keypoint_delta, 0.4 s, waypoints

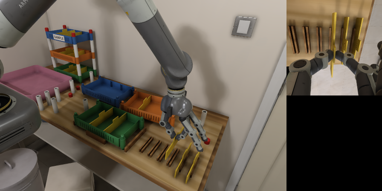R 143 482 541, 11 99 -6, 84 -13 -52, 0, tips 0 -13 176, 30 102 174, 0 10 178, -30 102 173. Camera 1422, 1 50 87, 100 -3 0

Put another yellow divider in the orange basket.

R495445563495501497495501498t500506497i500497501m500491496r500492503
